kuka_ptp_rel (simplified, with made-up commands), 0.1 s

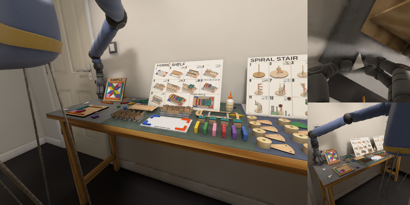R joints 84 1 -115 52 -66 9 -42, 926 53 8, 0 -1 -100, -99 -11 0, 30, tips 0 -28 159, 15 25 160, -15 25 160. Torso joints 785. Camera -227 -426 254, 96 4 -26, 2 -100 -5

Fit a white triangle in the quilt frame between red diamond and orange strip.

GRIP(27.8)
SET_thumb({thumb_x 0.0, thumb_y 3.0, thumb_z 0.0})
SET_index({index_x 0.0, index_y -2.0, index_z 0.0})
SET_middle({middle_x 0.0, middle_y -2.1, middle_z 0.0})
